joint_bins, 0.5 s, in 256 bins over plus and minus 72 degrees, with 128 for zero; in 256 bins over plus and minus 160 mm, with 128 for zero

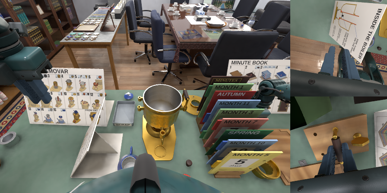R joints 79 60 -106 67 -85 64 97, 489 -478 78, 1 0 -100, 100 -1 1, 15. L joints 101 65 -75 125 -71 108 -117, 339 258 380, 1 0 -100, 0 -100 0, 16. Torso joints 480. Base. Head 0 45. Camera 111 0 611, 71 0 -70, 0 -100 0

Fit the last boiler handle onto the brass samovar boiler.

132 131 129 132 127 133 130 0 128 128 128 128 128 128 128 37 128 128 128 128 128 128
